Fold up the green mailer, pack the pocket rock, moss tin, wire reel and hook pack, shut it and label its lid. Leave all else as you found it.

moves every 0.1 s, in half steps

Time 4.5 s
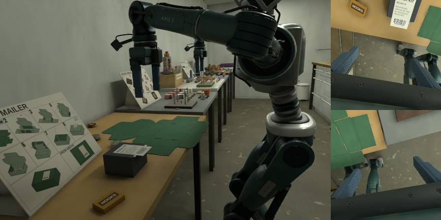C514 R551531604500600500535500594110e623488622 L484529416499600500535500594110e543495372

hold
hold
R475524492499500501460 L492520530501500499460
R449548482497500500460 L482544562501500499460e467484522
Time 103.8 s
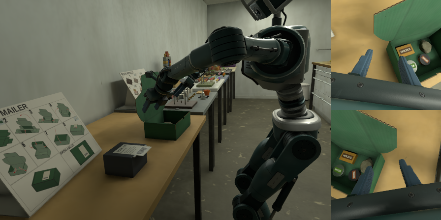C514 R510561576430571489485500599055e599495631 L477559494456570556578500562055e538499401

hold
hold
hold
R475500504500500497500 L475498513499500499500
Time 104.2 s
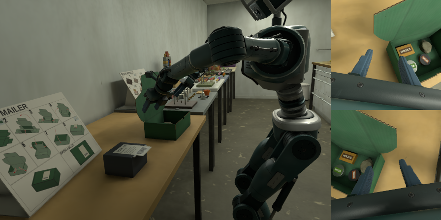C514 R509561576430571489485500599055e599495631 L477559494456571555578500562055e538499401

R448498510498500496500e466480478 L451498526498498496500
R433500513 L436500536498498496500
R435500510 L441500536
R457500491 L471500536
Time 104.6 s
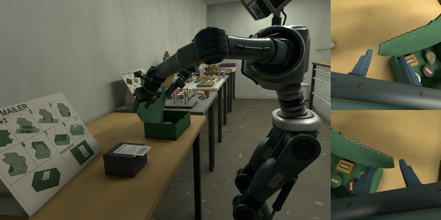C514 R496561578431572489485501599055e591492626 L465559502457572554578499563055e531498411

R479498473 L501498533
R509498465500500500500 L529500518
R532498467500500500493 L547498504500500500493
R542498462 L557498502
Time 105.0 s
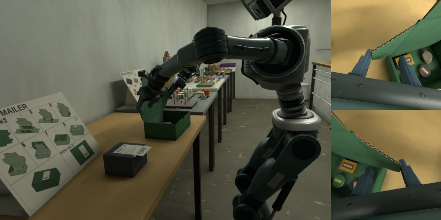C514 R499561573432572490486501599050e589493624 L471559503456572553577499564050e530498412

R534498455499498501480 L556498512501502499479e510494485
R523502456500506500500 L547502520500494500500
R512502460500518497480 L534502522500482500480
R501500466500534500500 L523502523499466499500
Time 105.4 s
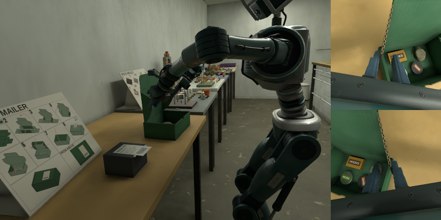C514 R503560564431573496495501600021e586494622 L479559507451572549571499571021e531498411

R494500473501546501483 L513500522499456499484
R493500481500548500500e444500445 L507500519499452501500
R494500486500548500488e448496444 L502500515500452503488
R497500492500540500500e460502454 L501500508500458503500
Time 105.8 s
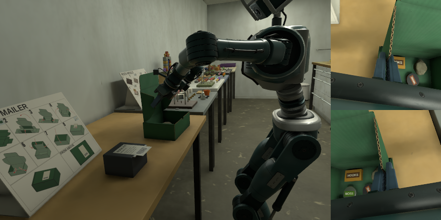C514 R502561562434572521530500595003e575495612 L480559510437572529542500591003e525499421

R499500492501530501500 L502500507501470501500
R504502493502516504500 L504502504502484504500
R507506495504506511500 L508506499504494511500
R514512494507500522500 L515512495508500521500
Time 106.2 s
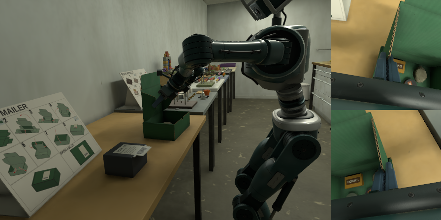C514 R503561561433568529540500592002e571496607 L482560510430568523532500595002e523501426

R519518493513498530500 L521518492512502529500e505532486
R522526490514500536500 L524524491514502536500
R522530490514500539500 L524528494515500537500
R521534489514500539500e464508441 L521530494515500537500
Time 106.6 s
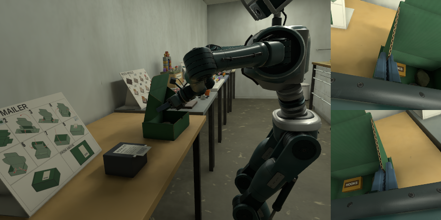C514 R507566559417544535539501592002e568503604 L486565508415544529532499595002e524510423

R519536490515500537500e448470395 L520530496514502536500
R515534492513500533500e450470378 L515530498511502533500
R514530494512498529500e464496390 L513528498510502528500
R508520497505498515500e482504436 L507516501505502515500
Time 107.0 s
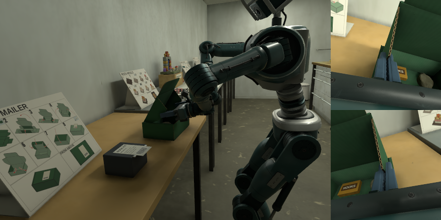C514 R510572557409519538539502592002e558500582 L489571507407519532532497595002e525523425

hold
hold
hold
L500500503497502497512
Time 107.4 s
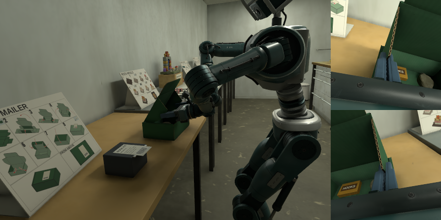C514 R510572558409518538539502592002e558500579 L490571507407518532532497595003e525524426

L503500503
hold
L505500497499502499508
L526508480496508499500
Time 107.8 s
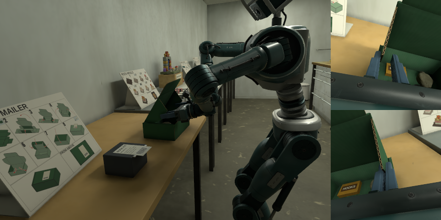C514 R510572557409518538539502592002e558500579 L491571507408519534534498594022e525524425

L544514462491516495518
L531490450482530484500
L507456447476542473500
L497440449475546467500
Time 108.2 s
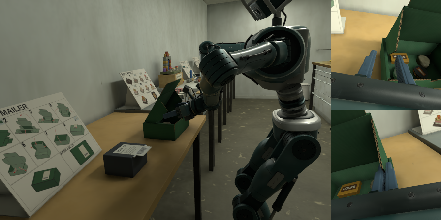C514 R510572557409518538539502592002e558500579 L496567496422537550555505583040e534513407

L498450463481538473500e589440403
L499464480486528482500
R500506500 L498474487488522487500
L496474489488520487500
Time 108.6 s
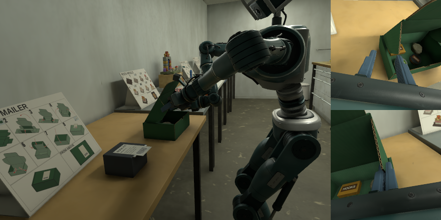C514 R510572557409518538539502592002e558500579 L496559491439552559571504570040e548503392

L496474486489518488500
L496476486488518489500
L496478486487518488500
L495474488487520488540
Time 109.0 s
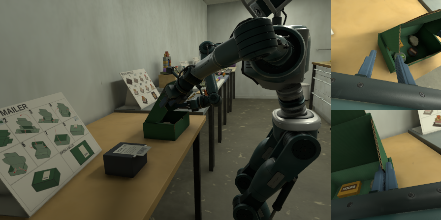C514 R510572557409518538539502592002e558500579 L495553488452562562580504559040e552496390

L490468499482524487500e492462512
L488464513475530489500e473460527
L487462523472534489500e460458542
L487460526472534489500e456464547
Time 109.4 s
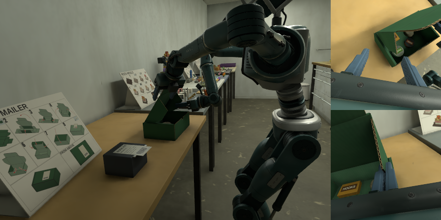C514 R510572557409518538539502592002e558500579 L492545491470576558591506541073e548488395

L483454531467538489500e446470561
L475440550454550489500e421468598
L472430571445562486500e404466645
L483444597444562488500e412460681
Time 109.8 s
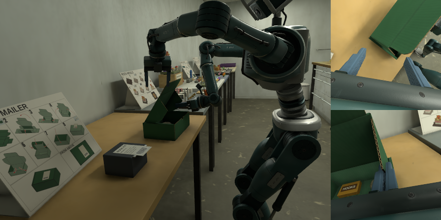C514 R510572557409518538539502592002e558500579 L487533503496593536600504501080e532481416

L496466614447556493500e438460696
L507492621455544503500e465470691
L514510620465534506500e487488668
L515516601474526509500e500500639
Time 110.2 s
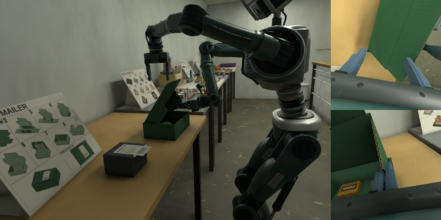C514 R510572557409518538539502592002e558500579 L490532528502600506595500470080e523475455

L510514576482518505500e508506603
L505508542490510505500
hold
hold
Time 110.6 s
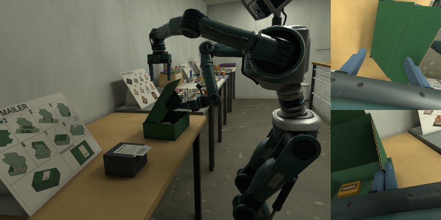C514 R510572557409518538539502592002e558500579 L491533536500600499593500464080e525476469

hold
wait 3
L497502500
hold
hold
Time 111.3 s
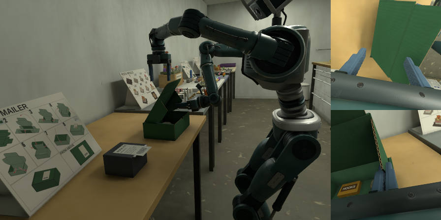C514 R510572557409518538539502592002e558500579 L491533536500600500593500464080e525476469

hold
L514514494
L526526488500502500500
L532534485
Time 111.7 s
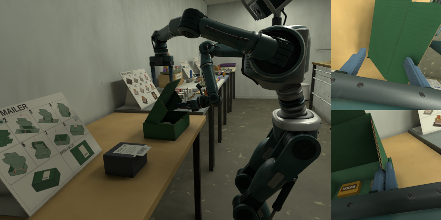C514 R510572557409518538539502592002e558500579 L494537534499600500593500463080e524476466

L530534487
L526540488
L522548490e495508488
L521554492e495510490
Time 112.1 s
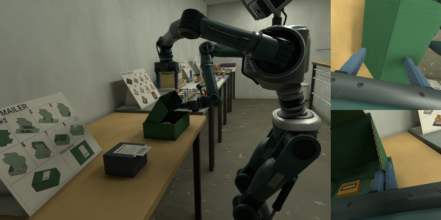C514 R511573557409518538539502592002e558500579 L500544532500600500593500463080e523477462

L518556492e494514492
L505554497e493520499
L493550502e493524507
L482546505e492528515
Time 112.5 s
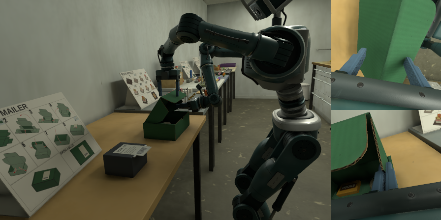C514 R511573557409519537538502592002e558500579 L500554532500600500593500463080e522481462

L476542509500502500500e494526519
L472532510
L476524509500500503475
L494512500503500508500
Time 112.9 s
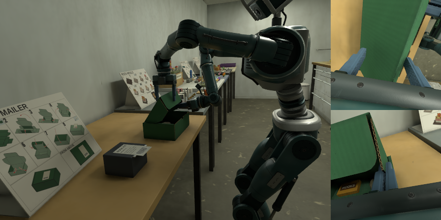C514 R510573557409520538539502592002e558500579 L496559534500600500593500463076e521485465

R500500500500500503518 L514506494505500515500
R501500499 L514502494505500512500
R503500497500500500500
L497502500
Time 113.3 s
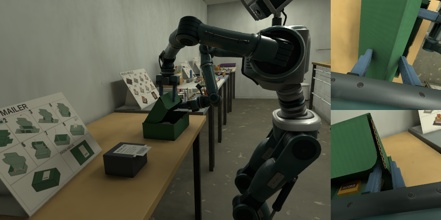C514 R511572557409519538539502592020e558500579 L499559533494600502593506463056e521483462

R507500498
R531498492
R555494492497500495500
R568486523493500478500
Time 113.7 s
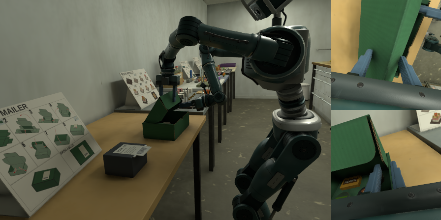C514 R519572556410523537538502592020e558500579 L499559533494600502593506463056e521483462

R573480559486498461500 L499504499500500503500
R571476579481498452500 L505510497504500511500
R567478581483498450500e593402625 L512518495507500519500
R556480566485498457500e602432620 L518524492509500524500
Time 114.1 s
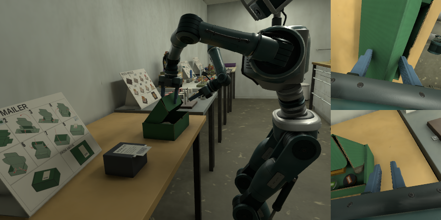C514 R533567572423555531537500593020e571481600 L500561532484599506592517464056e521481460

R541486547488500468500e588466594 L519528490510500525500
R521492524493500483500e551486551 L519532490510500525500
R506498508 L519534490510500525500
L518534492507500517500
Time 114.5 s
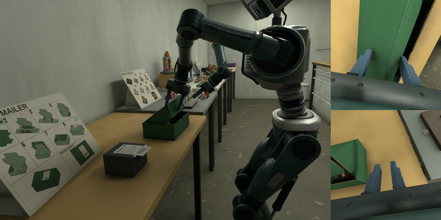C514 R538565576429564528537500593020e583476613 L504567531466593513587536466057e522478458

L517534493503500508500
L514534494497500497500e490528499
L514530494494500486528e488536495
L522524490491500476500
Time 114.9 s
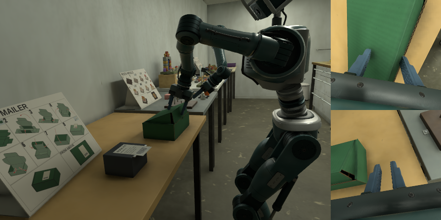C514 R537565576429564528537500593020e583476613 L508573529470595512588533465066e521483458

L533516487488500471500
L529512488485500465500
L519512493485500463500
L510516495488500468500
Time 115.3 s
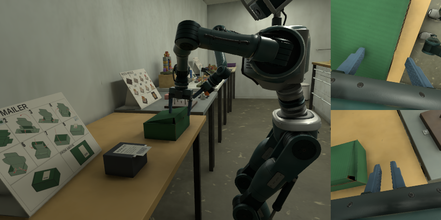C514 R537565576429564528537500593020e583476613 L512576527492600503593508463086e520487458

L507520498490500478500
L504520498494500486500
L503520500
L503514500
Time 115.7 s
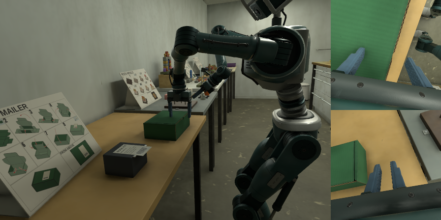C514 R537565576429564528537500593020e583476613 L513579527499600500593501463086e519491459

L503508500
hold
hold
L491476484505502507500e504474474
L477452463511504521500
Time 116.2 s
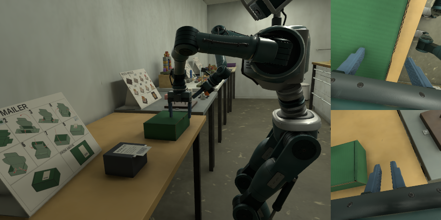C514 R537565576429564528537500593020e583476613 L512578526497600501593503463085e519490458

L453446432521506540500
L438458407527506554460
L433468401530508559460
L438474407532510558460e546536340
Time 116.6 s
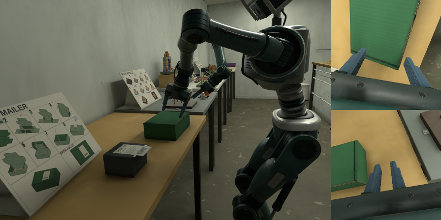C514 R537565576429564528537500593020e583476613 L500569508463591520583542463076e524483431

L443488417530510556460e554590342
L440504420530506556460e568618357
Re500498500 L443514423526504552468e579614383
Re500498500 L451520432521504545500e574586416
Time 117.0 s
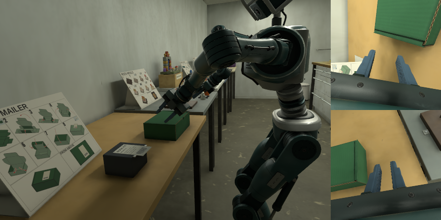C514 R537565576429564528537500593020e583476613 L489569491434564539558577472040e538503402

L464522447516504536500e552550450
L483514474e524520479
L494504492502502507500
hold
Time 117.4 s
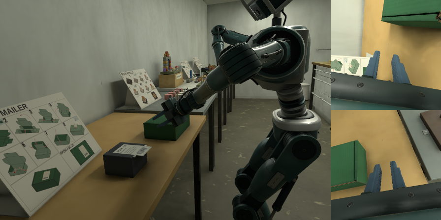C514 R537565576429564528537500593020e583476613 L484572484426550545544587477026e545510395

hold
B500501503
B498503515
B497505533
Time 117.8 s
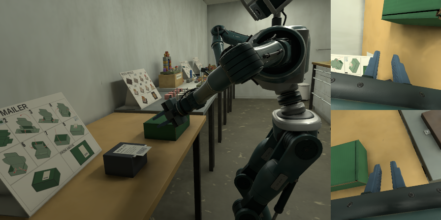C514 R536565574428564527536500593020e581476612 L484572481425550543545587477026e546510393

B495508549
B494510559
B493510560
B494509556
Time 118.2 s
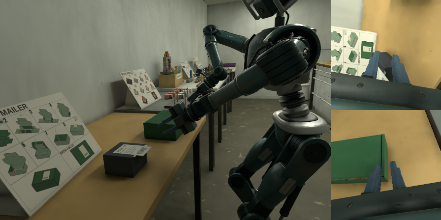C514 R527565555425564516520500598020e566476599 L491572454419550531548587485026e566510378

B496507542
B498504523
hold
hold
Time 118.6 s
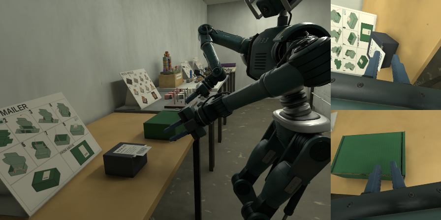C514 R524565544424564509512500599020e559476591 L496572441417550525549587489026e577510371

hold
hold
hold
hold
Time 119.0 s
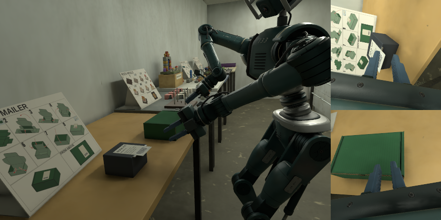C514 R524565545424564510513500599020e559476592 L495572442417550525549587489026e577510371

L490492475505502518500
L480484447509504535500
L479484430510506541500e556526482
L480484435510506541500e547524486
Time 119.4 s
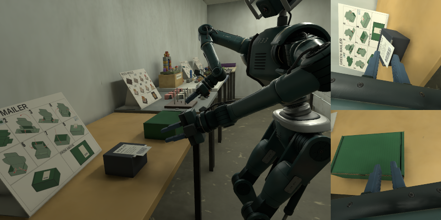C514 R524565545424564509512500599020e559476592 L492569433410532529531595492026e584513368

L487488451506506532500
L493492478504504517500
hold
hold
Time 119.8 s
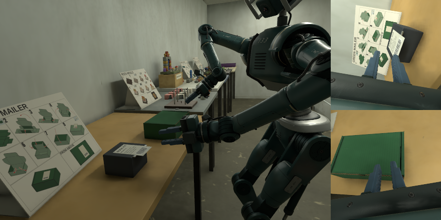C514 R524565545424564509513500599020e559476592 L490568426407518532517598494026e588515367

hold
hold
L501500501
L503500503
hold
